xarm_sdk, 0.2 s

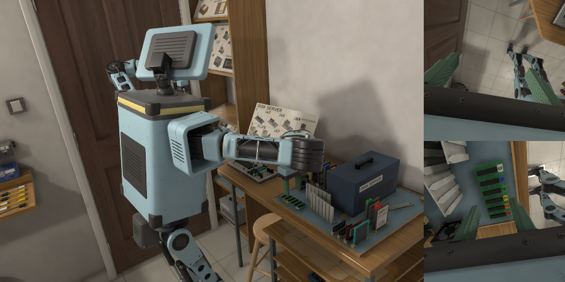R 368 -318 72, 0 0 -100, -100 8 0, 50. L 312 410 348, 0 0 -100, 0 -100 0, 110. Base. Camera -476 -1079 791, 50 78 -39, 81 -57 -12
right.set_servo_cartesian([368.0, -318.3, 72.2, -179.9, 0.0, -94.5])
right.set_gripper_position(386)
left.set_servo_cartesian([311.9, 410.1, 348.3, -180.0, 0.0, 0.0])
left.set_gripper_position(850)
base.move(0.0, 0.0, 0.0)

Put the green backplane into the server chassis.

right.set_servo_cartesian([369.4, -318.4, 59.8, -179.9, 0.0, -94.5])
left.set_servo_cartesian([311.8, 410.2, 348.2, -180.0, 0.0, 0.0])
base.move(0.0, 0.1, 0.0)
